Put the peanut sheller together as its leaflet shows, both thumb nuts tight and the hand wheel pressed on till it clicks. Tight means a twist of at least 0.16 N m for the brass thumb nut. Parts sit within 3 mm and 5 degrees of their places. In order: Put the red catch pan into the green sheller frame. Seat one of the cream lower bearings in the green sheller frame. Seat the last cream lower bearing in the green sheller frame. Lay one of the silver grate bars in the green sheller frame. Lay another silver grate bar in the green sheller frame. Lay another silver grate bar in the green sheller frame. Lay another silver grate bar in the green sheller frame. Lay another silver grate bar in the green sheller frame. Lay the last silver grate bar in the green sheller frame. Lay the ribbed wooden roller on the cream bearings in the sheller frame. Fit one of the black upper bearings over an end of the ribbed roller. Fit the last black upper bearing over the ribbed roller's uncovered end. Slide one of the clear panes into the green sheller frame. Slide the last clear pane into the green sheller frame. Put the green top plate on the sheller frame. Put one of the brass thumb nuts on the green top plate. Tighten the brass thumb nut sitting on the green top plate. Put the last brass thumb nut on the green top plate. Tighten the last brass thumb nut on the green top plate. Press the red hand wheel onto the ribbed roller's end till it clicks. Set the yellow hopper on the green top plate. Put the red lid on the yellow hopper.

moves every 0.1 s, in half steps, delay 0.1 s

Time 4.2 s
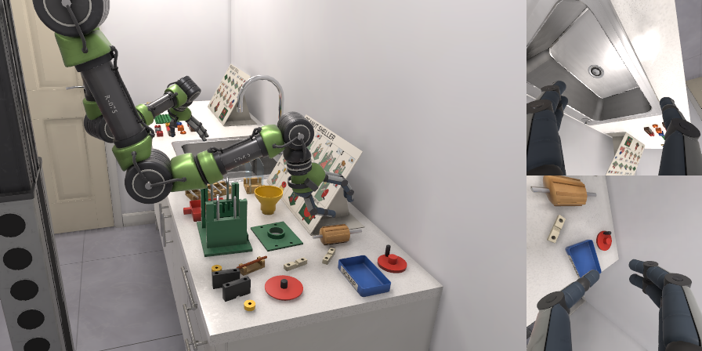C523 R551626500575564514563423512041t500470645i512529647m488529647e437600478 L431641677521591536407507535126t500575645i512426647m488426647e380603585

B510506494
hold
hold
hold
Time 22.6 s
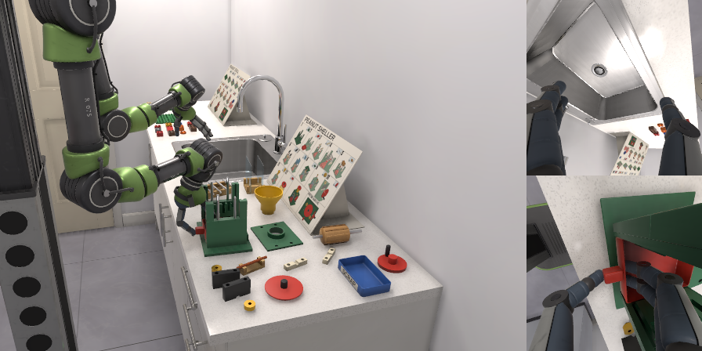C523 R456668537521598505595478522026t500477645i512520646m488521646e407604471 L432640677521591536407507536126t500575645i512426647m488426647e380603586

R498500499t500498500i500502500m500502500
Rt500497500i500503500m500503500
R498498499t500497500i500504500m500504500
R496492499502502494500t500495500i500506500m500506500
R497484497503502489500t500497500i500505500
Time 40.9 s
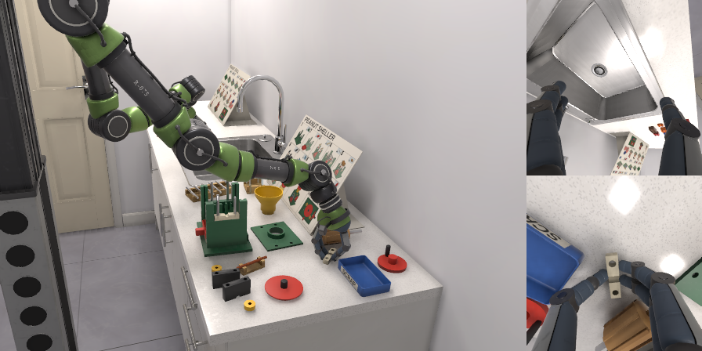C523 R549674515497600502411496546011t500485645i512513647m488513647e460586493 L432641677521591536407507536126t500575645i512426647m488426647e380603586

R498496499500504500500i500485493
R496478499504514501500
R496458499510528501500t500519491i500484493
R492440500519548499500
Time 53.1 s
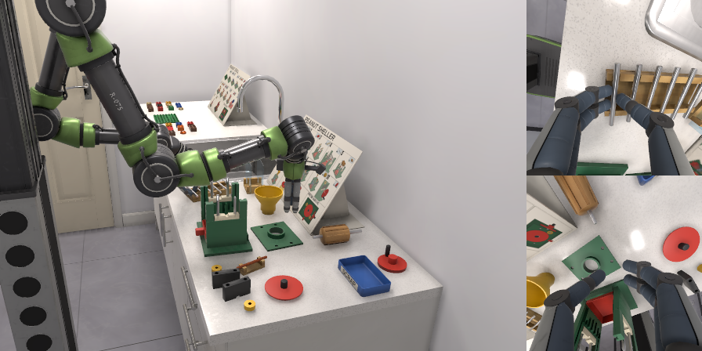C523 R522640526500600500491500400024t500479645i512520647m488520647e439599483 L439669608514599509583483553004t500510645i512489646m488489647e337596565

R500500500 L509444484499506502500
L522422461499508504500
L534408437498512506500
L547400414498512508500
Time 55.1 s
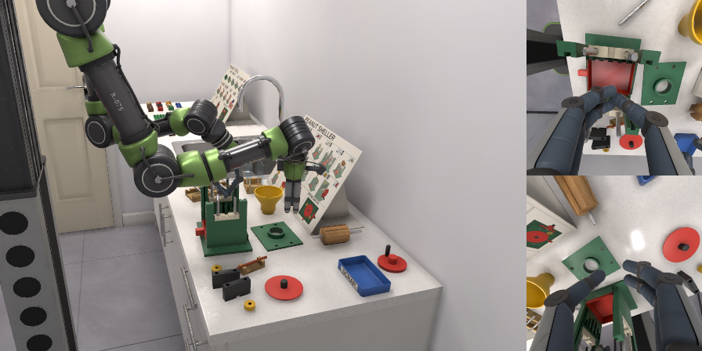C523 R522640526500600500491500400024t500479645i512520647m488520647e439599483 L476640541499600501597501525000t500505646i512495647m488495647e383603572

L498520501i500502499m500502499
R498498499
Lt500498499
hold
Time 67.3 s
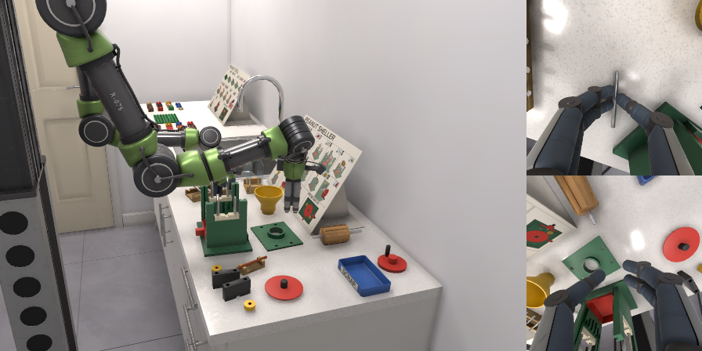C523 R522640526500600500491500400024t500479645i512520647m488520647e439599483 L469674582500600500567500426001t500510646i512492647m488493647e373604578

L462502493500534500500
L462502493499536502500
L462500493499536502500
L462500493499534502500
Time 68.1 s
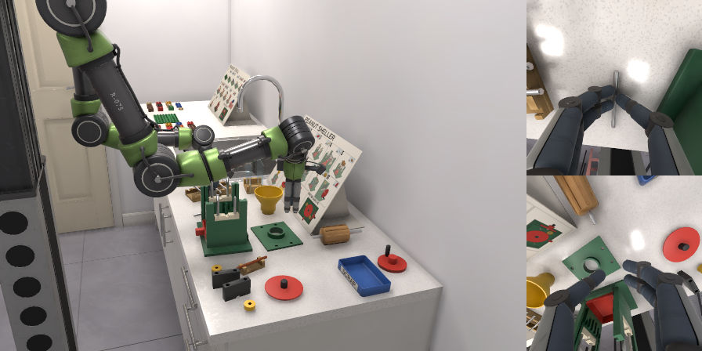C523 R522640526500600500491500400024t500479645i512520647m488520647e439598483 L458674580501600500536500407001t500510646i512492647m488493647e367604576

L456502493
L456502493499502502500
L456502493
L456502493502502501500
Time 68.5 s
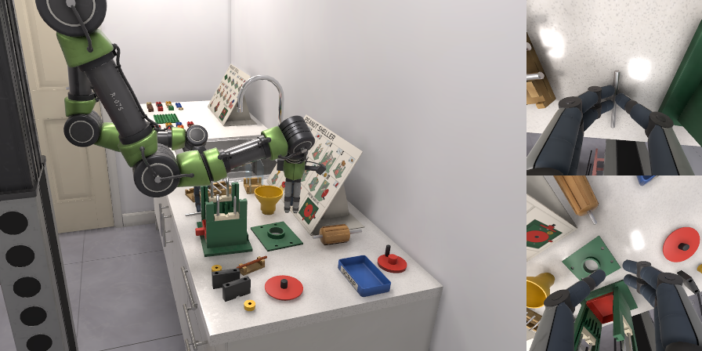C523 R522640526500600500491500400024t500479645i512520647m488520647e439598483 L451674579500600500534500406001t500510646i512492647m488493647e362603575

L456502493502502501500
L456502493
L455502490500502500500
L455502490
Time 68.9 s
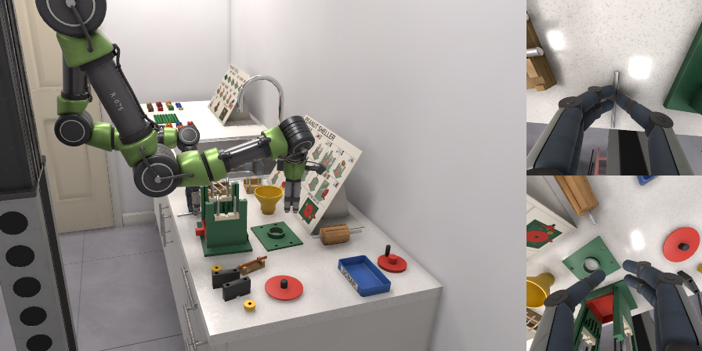C523 R522640526500600500491500400024t500479645i512520647m488520647e439598483 L445674578500600500532500405001t500510646i512492647m488493647e357603574

L454502492
L456502493499502502500
L456502493
L458502494
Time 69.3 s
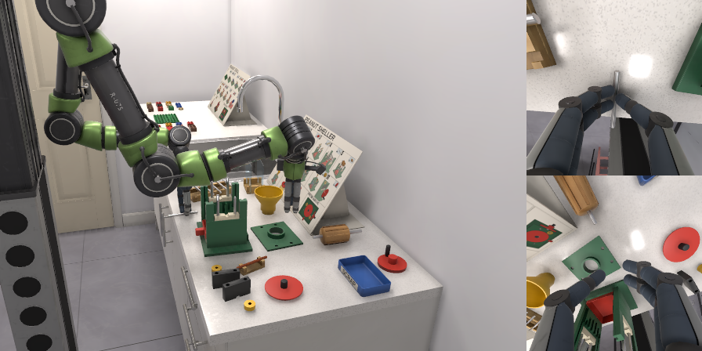C523 R522640526500600500491500400024t500479645i512520647m488520647e439598483 L438674577500600500531500405001t500510646i512492647m488493647e349601571

L468502495
L482502497500500500500
hold
hold
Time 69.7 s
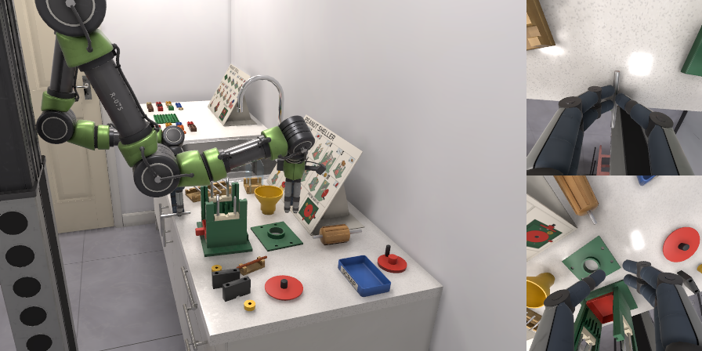C523 R522640526500600500491500400024t500479645i512520647m488520647e439598483 L433674576500600500531500405001t500510646i512492647m488493647e346600570

hold
Lt500498499i500502499m500501499
Lt500501500i500501500m500501500
Lt500502500i500498500m500498500
L498500499t500503500i500497500m500497500
L498498499t500504500i500495500m500495500
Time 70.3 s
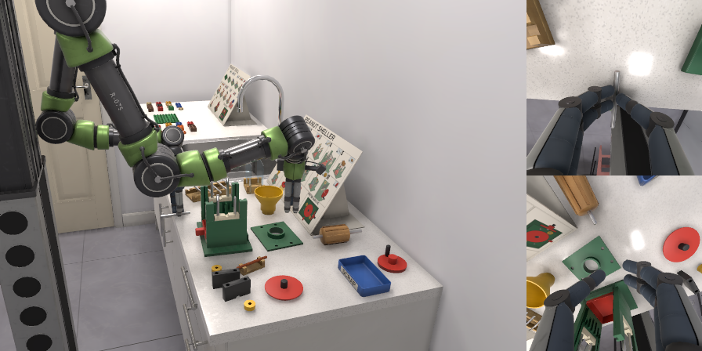C523 R522640526500600500491500400024t500479645i512520647m488520647e439598483 L433674576500600500531500405003t500511646i512491647m488492647e346600570

L498492499t500507500i500492500m500493500
L498484499m500494500
L498478499t500503500i500496500
L498480499i500499500
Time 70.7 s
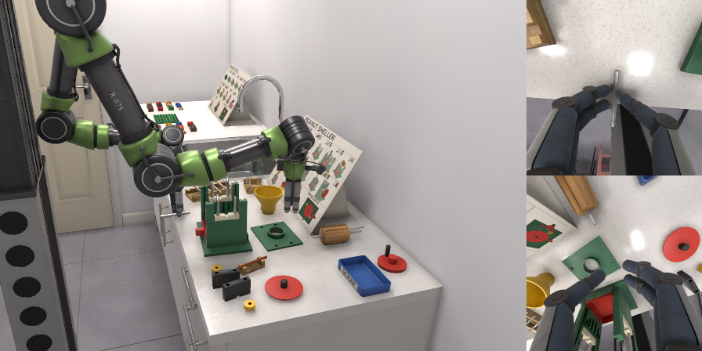C523 R522640526500600500491500400024t500479645i512520647m488520647e439598483 L433672576500600500531500405016t500518645i512484647m488485647e345600570

Lt500499500
hold
hold
hold
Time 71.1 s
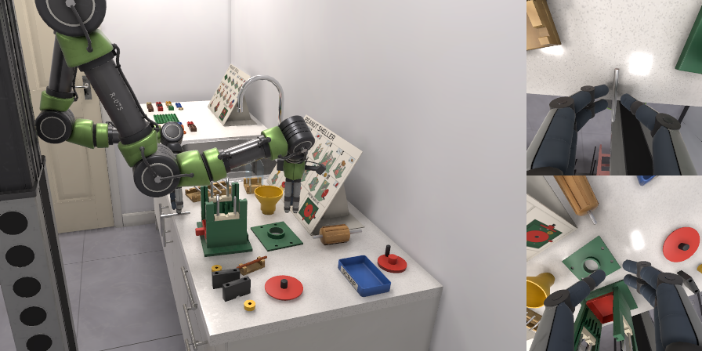C523 R522640526500600500491500400024t500479645i512520647m488520647e439598483 L433670576500600500531500405016t500517645i512484647m488484647e345600570

L487502496i500501500
L473506492
L464510487
L460510486
L460510486
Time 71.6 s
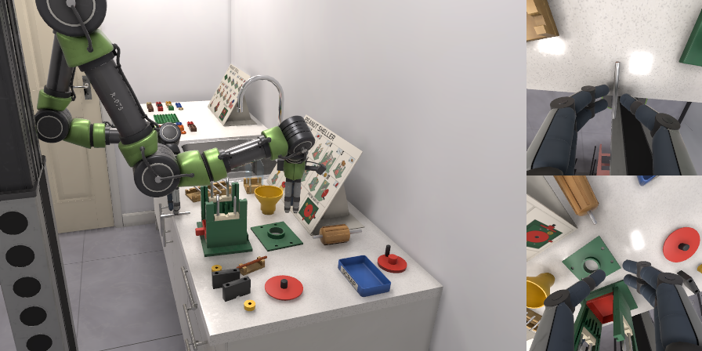C523 R522640526500600500491500400024t500479645i512520647m488520647e439598483 L429671574500600500531500405016t500517645i512484647m488484647e341598569

L462512486
L474516490
L485518493
L492514498
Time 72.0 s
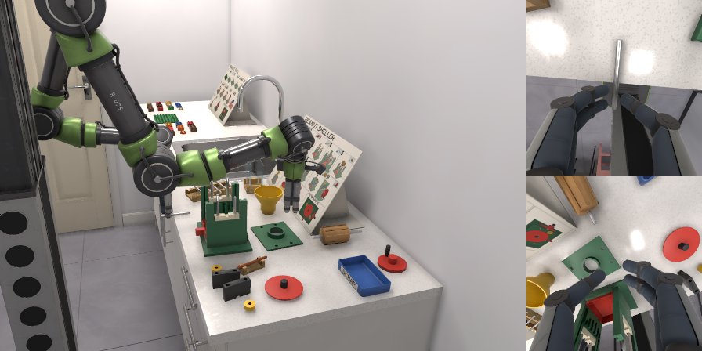C523 R522640526500600500491500400024t500479645i512520647m488520647e439598483 L424674572500600500531500405016t500517645i512484647m488484647e337597569

L496508499
hold
hold
hold
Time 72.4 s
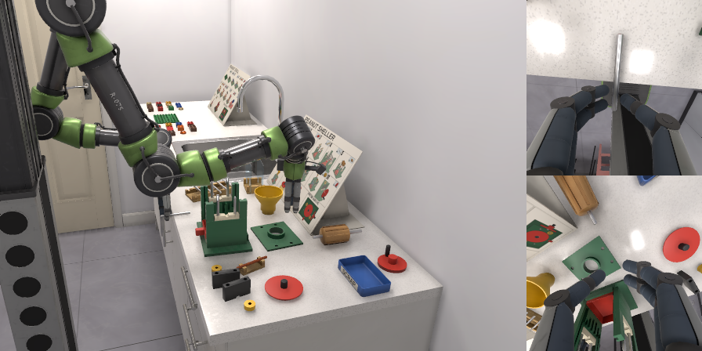C523 R522640526500600500491500400024t500479645i512520647m488520647e439598483 L424675572500600500531500405016t500517645i512484647m488484647e337597569

Lt500495500i500505500m500505500
L498500499500502500500
Lt500495500i500506500m500505500
Lt500495500i500506500m500505500
Lt500495500i500506500m500505500
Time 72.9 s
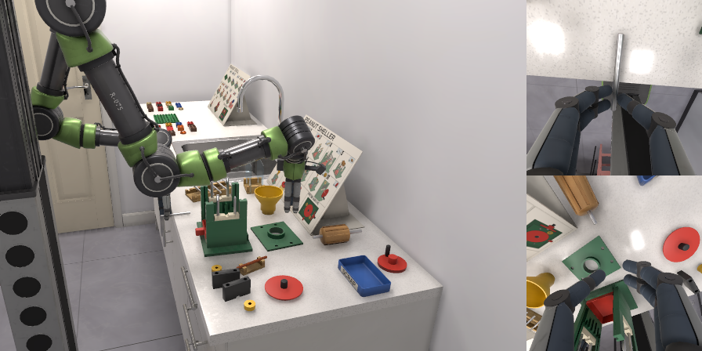C523 R522640526500600500491500400024t500479645i512520647m488520647e439598483 L423675572500600500530500405006t500512646i512490647m488489647e337597569

Lt500499499i500502499m500501499
Lt500496498i500504498m500503498
Lt500492496i500506496m500505497
L498498499m500506498
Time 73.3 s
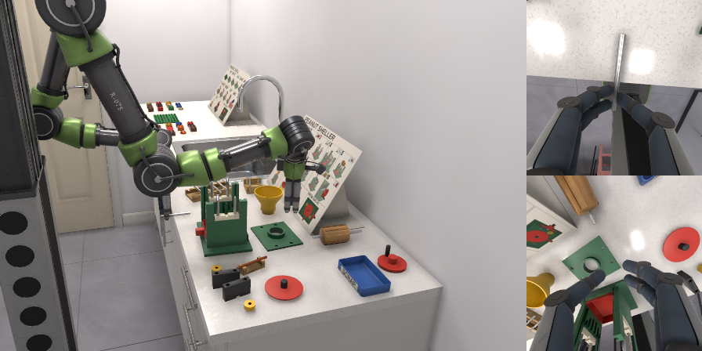C523 R522640526500600500491500400024t500479645i512520647m488520647e439598483 L423675572500600500530500405004t500512646i512491647m488490646e337597569

L500496500i500506497
L500494500
L498492499
L498488499
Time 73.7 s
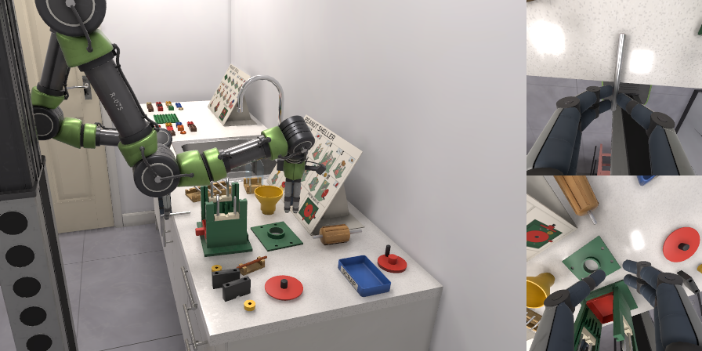C523 R522640526500600500491500400024t500479645i512520647m488520647e439598483 L424675572500600500530500405004t500511645i512490647m488490647e337597569

L498484499
L498480499
L498476499500498500500
L498474499
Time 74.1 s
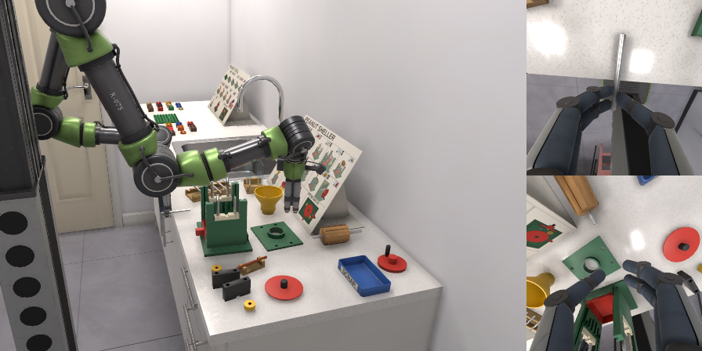C523 R522640526500600500491500400024t500479645i512520647m488520647e439598483 L424672572500600500530500405004t500511645i512490647m488490647e337597568

L498472499
L498480499
hold
hold
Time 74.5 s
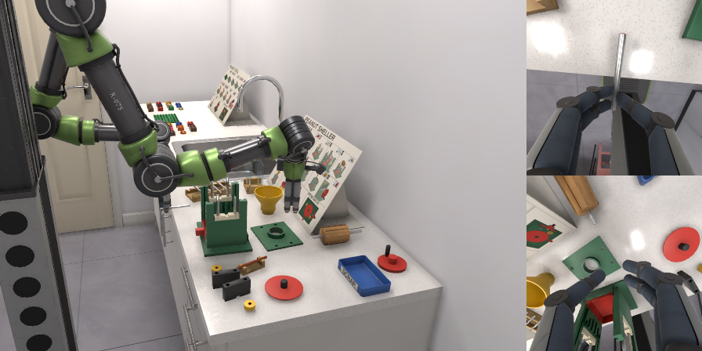C523 R522640526500600500491500400024t500479645i512520647m488520647e439598483 L424668572500600500531500405004t500511645i512490647m488490647e336596568

hold
L498494499507522492500
L498490499513544483500
L499486504518566474500
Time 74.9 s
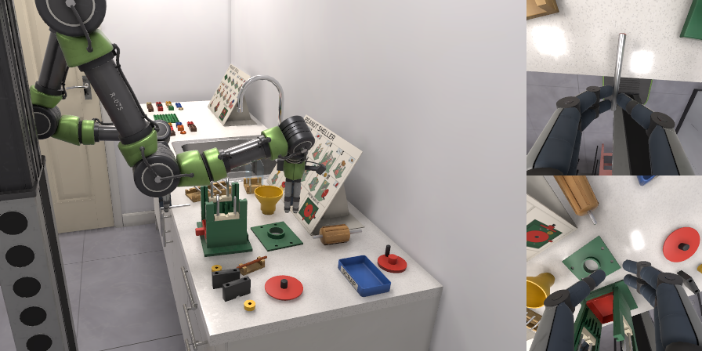C523 R522640526500600500491500400024t500479645i512520647m488520647e439598483 L424668572504600503522502402004t500511645i512490647m488490647e335596569

L500486506521578471500
L503486511522586469500
L506486516523588467500
L510484522521588467500
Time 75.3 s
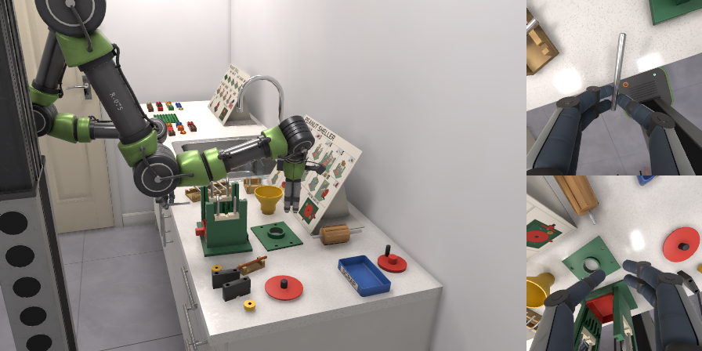C523 R522640526500600500491500400024t500479645i512520647m488520647e439598483 L425665574524597509477514404004t500511645i512491647m488490647e332595569

L513486527519588466500
L516486530517590465500
L517486532515590465500
L519486535515590465500
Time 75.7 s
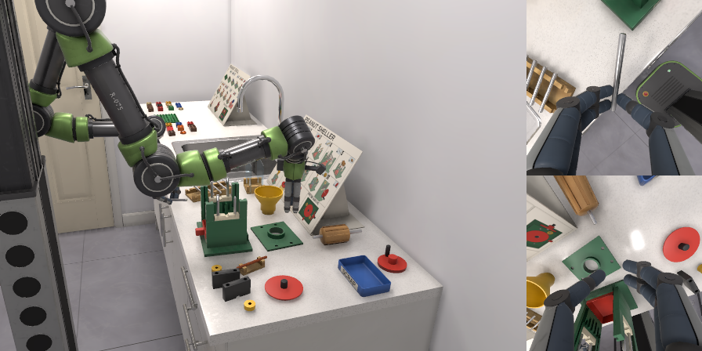C523 R522640526500600500491500400024t500479645i512520647m488520647e439598483 L428663579545589500438532428004t500511645i512491647m488490647e333594564

L520488537515590465500
L521490540514590467500
L521490540516590467500
L520492537518592470500
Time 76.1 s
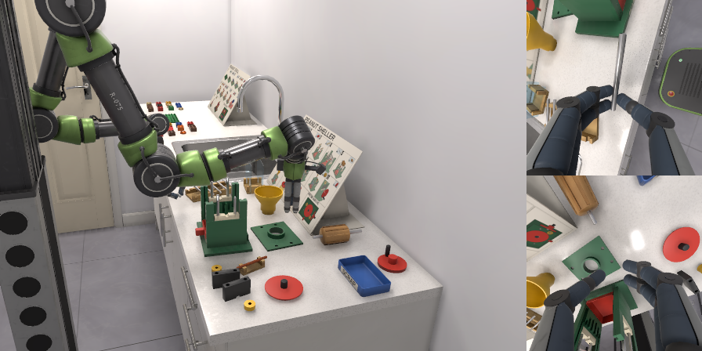C523 R522640526500600500491500400024t500479645i512520647m488520647e439598483 L432661585557579480419550469004t500511645i512491646m488490647e340597559

L520492537517592472500
L521494535518592474500
L519496533522592475500
L520496531524592476500
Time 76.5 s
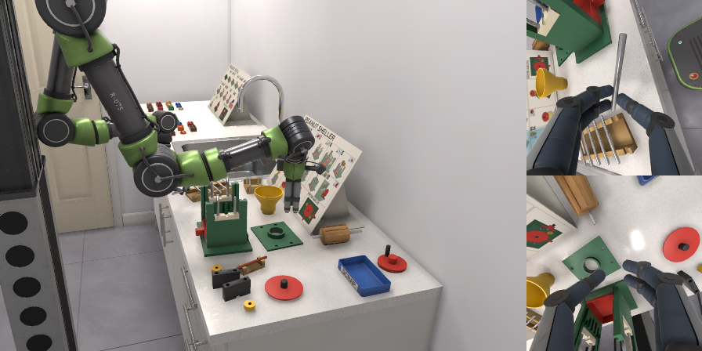C523 R522640526500600500491500400024t500479645i512520647m488520647e439598483 L436660591553574458425564517004t500511645i512491646m488490647e350600561

L519496529525592478500
L517494526529592481500
L516496524531590482500
L515498519532590483500
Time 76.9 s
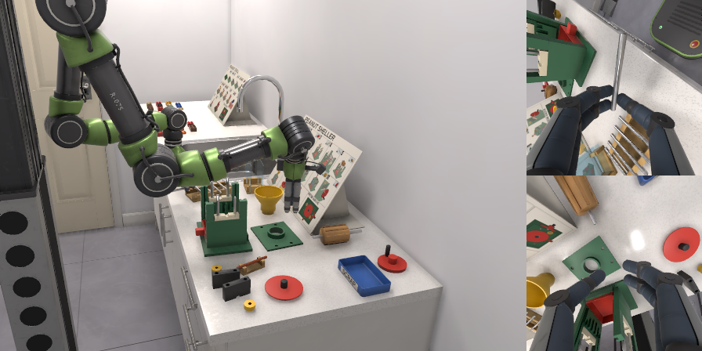C523 R522640526500600500491500400024t500479645i512520647m488520647e439598483 L439660595536576445453565560004t500511645i512491646m488490647e356602566

L515498519534590483500
L514498517536590484500i500506498m500507497
L514498517538588484500
L513498512539586487500
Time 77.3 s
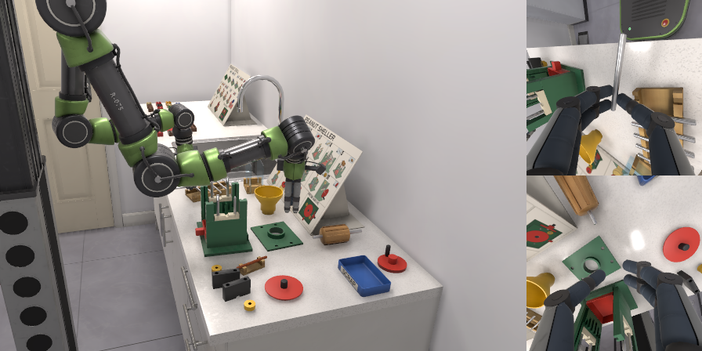C523 R522640526500600500491500400024t500479645i512520647m488520647e439598483 L441660598515584448497553585004t500511645i512490647m488490646e358603569

L512500510541586487500
L510500509544586486500
L506502506546584487500
L505504506548584487500
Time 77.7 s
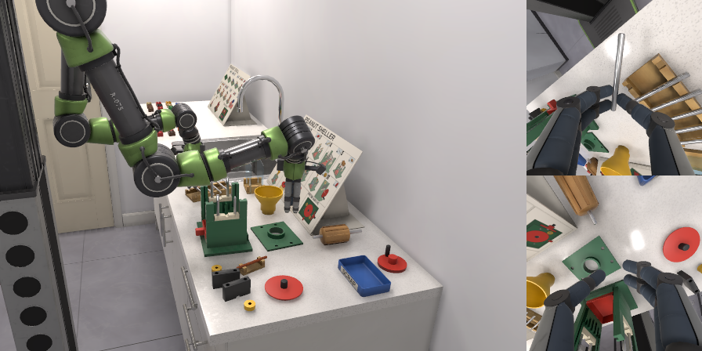C523 R522640526500600500491500400024t500479645i512520647m488520647e439598483 L443660600500594466543530585004t500511645i512490647m488490646e355602570

L503504503548582485500
L502506501546576487500
L501506498541566487500
L501504498530546490500
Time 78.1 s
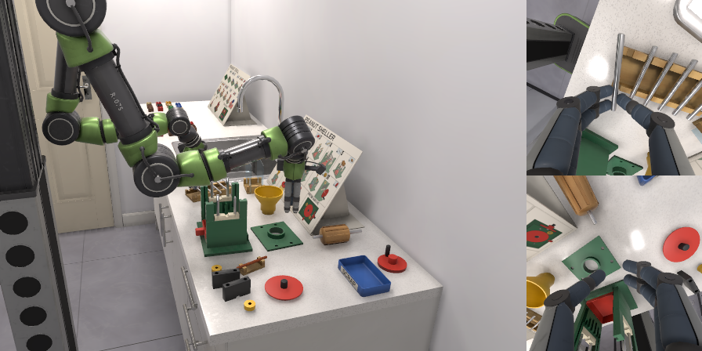C523 R522640526500600500491500400024t500479645i512520647m488520647e439598483 L444661601498600493578506562004t500511645i512490647m488490646e348601570

hold
hold
hold
hold
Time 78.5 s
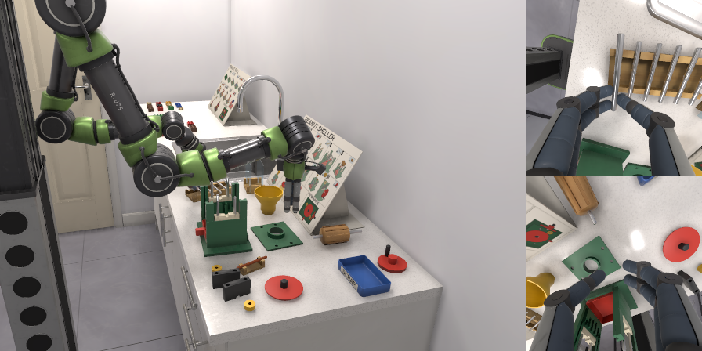C523 R522640526500600500491500400024t500479645i512520647m488520647e439598483 L444662602500600501585500553004t500511645i512490647m488490646e345600571

L496510499
L497520497498500499500
L497528497
L497528497
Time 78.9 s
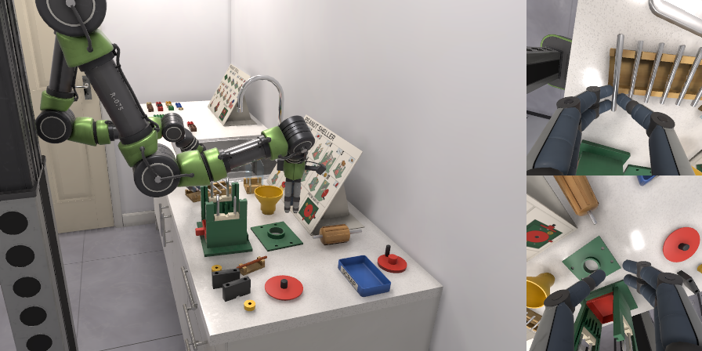C523 R522640526500600500491500400024t500479645i512520647m488520647e439598483 L444664601500600500585500553004t500511645i512490647m488491646e345600571

L498524499
L498518499
L498510499
hold
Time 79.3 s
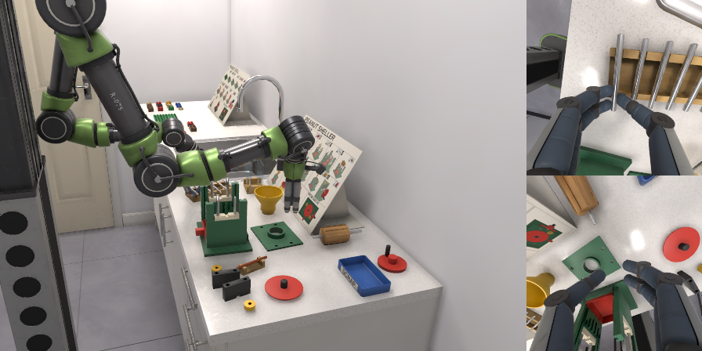C523 R522640526500600500491500400024t500479645i512520647m488520647e439598483 L444668601500600500585500553004t500511645i512490647m488491646e346600571

hold
Lt500494498i500505498m500504498
L498500499500502500500t500498499i500502499m500501499
Lt500501500i500499500m500499500
L498500499500500500500t500502500i500498500m500498500
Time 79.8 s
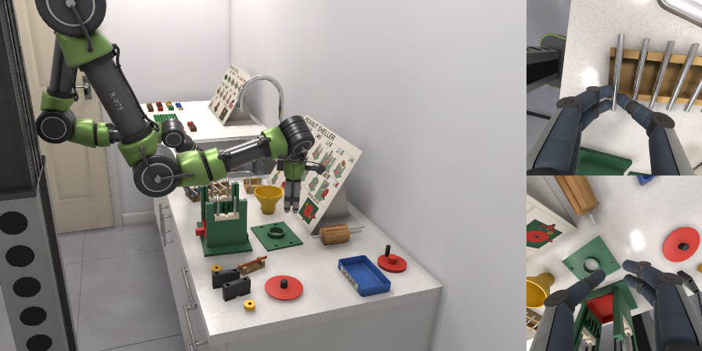C523 R522640526500600500491500400024t500479645i512520647m488520647e439598483 L444668601500600500585500553005t500511645i512490647m488490646e346600571

Lt500504500i500497500m500497500
L498500499500500500500t500504500i500497500m500497500
hold
L498498499t500503500
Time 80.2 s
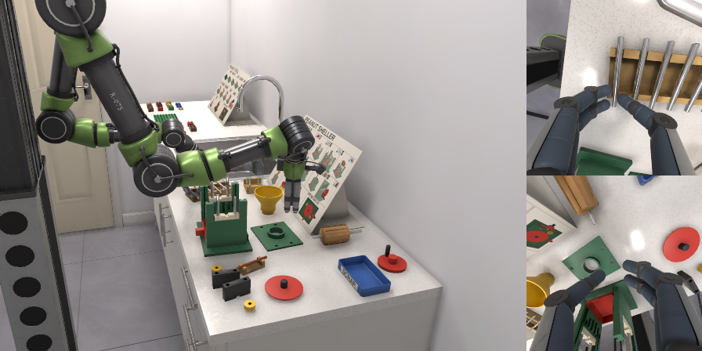C523 R522640526500600500491500400024t500479645i512520647m488520647e439598483 L444668601500600500585500553010t500514645i512487647m488487646e346600571

L498484499
L498470499
L498458499t500500501i500499499
L498458499
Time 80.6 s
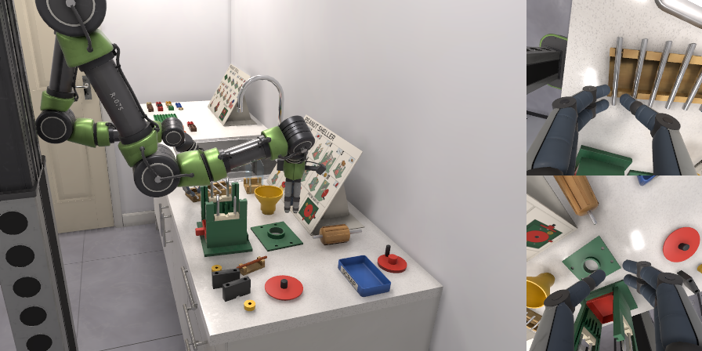C523 R522640526500600500491500400024t500479645i512520647m488520647e439598483 L444665601500600500585500553014t500517645i512486647m488486646e345600570

L498470499m500499500
L498484499
hold
hold
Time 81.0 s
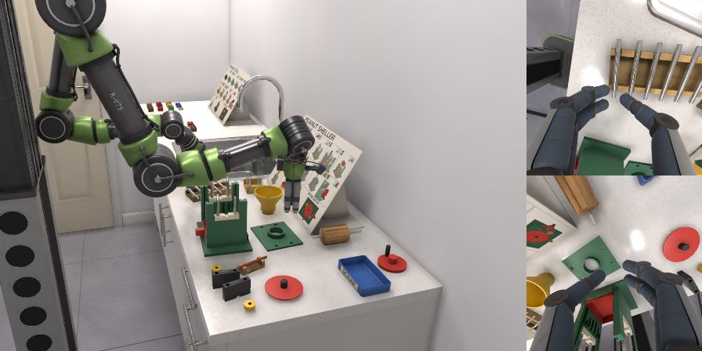C523 R522640526500600500491500400024t500479645i512520647m488520647e439598483 L444661601500600500585500553014t500516646i512485646m488485646e345600570

L498498499
hold
L492496506504498495500
L484494518508498486500
L475496528513500479500
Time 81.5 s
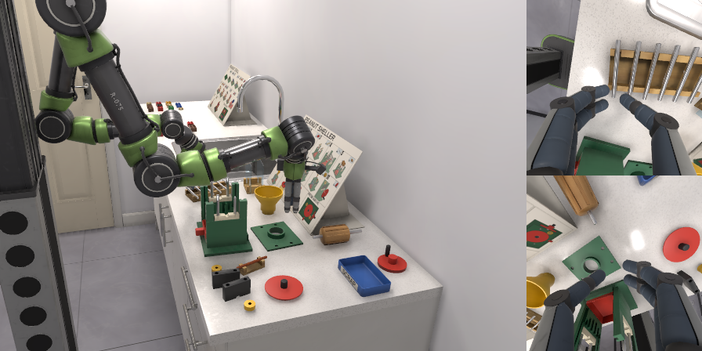C523 R522640526500600500491500400024t500479645i512520647m488520647e439598483 L443660602502600501585497553014t500516646i512485646m488485646e343599570

L472500531516500476500
L476504524513500479500
L485504514
hold
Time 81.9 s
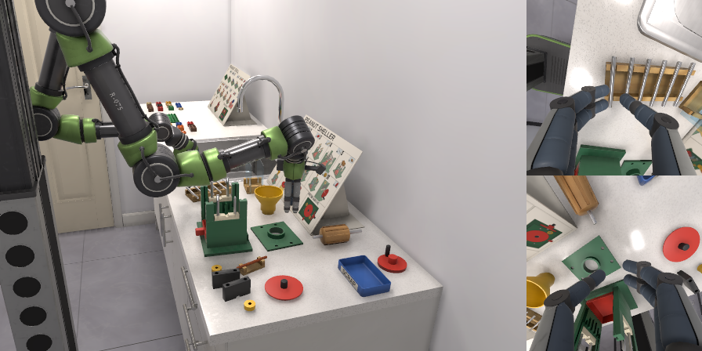C523 R522640526500600500491500400024t500479645i512520647m488520647e439598483 L440661607513599508583485553014t500516646i512485646m488485646e337596566

hold
hold
hold
L496520499502500501500
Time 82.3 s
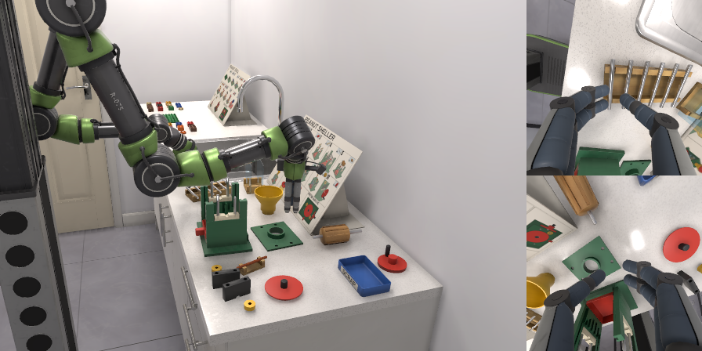C523 R522640526500600500491500400024t500479645i512520647m488520647e439598483 L440661607515599509583483553014t500516646i512485646m488485646e336596565

L496542499
L498556499
L498552499
L499534502
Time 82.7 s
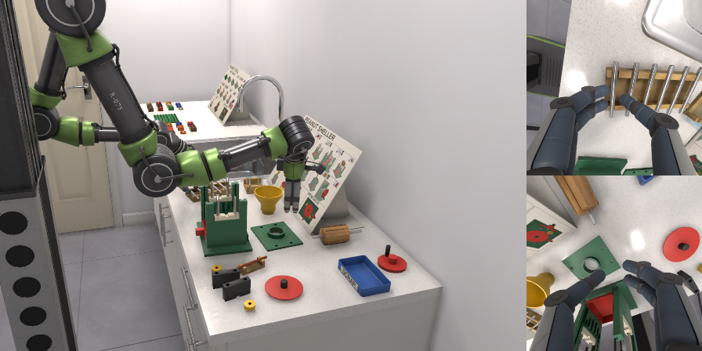C523 R522640526500600500491500400024t500479645i512520647m488520647e439598483 L439667607514599509583483553014t500516646i512485646m488485646e337596565

L498518499
hold
hold
hold
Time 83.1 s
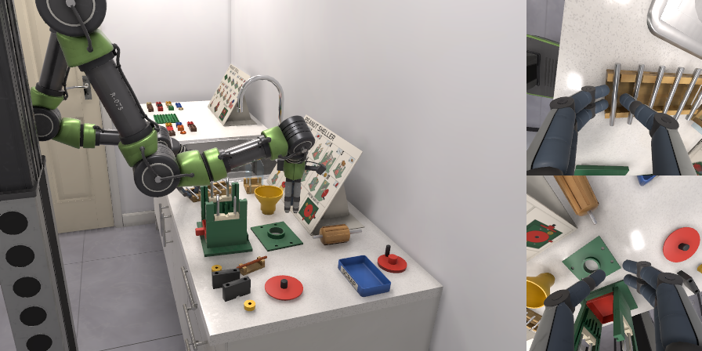C523 R522640526500600500491500400024t500479645i512520647m488520647e439598483 L439671607514599509583483553014t500516646i512485646m488485646e338597565

hold
Lt500494499i500504500m500505500
hold
Lt500494500i500504500m500505500
Lt500501500i500504500m500505500
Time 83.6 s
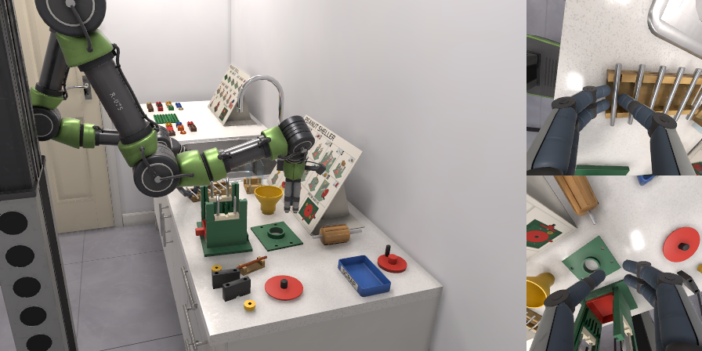C523 R522640526500600500491500400024t500479645i512520647m488520647e439598483 L439671607514599509583483553008t500513645i512487646m488488647e338597565

Lt500501500i500504500m500501500
Li500505500
Lt500498499i500500499m500501499
Lt500494498i500501499m500504499
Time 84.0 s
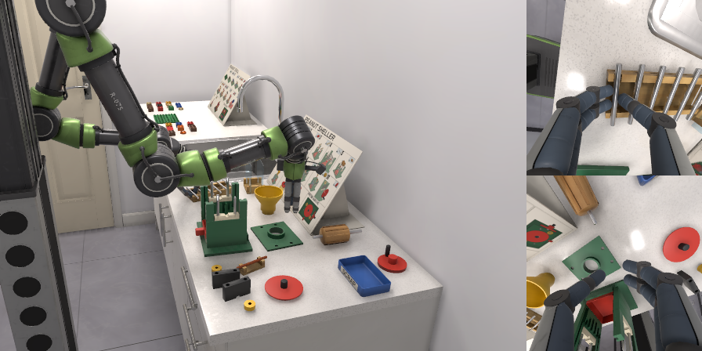C523 R522640526500600500491500400024t500479645i512520647m488520647e439598483 L439671607514599509583483553006t500514646i512491647m488490647e337597565

L500498500t500493498i500502499m500505499
L498496499t500495498i500503499
L498492499m500505498
L498488499i500504499
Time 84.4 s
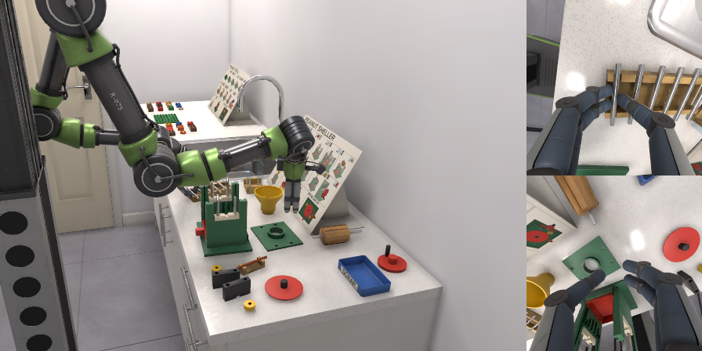C523 R522640526500600500491500400024t500479645i512520647m488520647e439598483 L439671607514599509583483553005t500512645i512490647m488490647e338597565

L498482499
L498476499
L502460494500502500500
L507442483499506502500
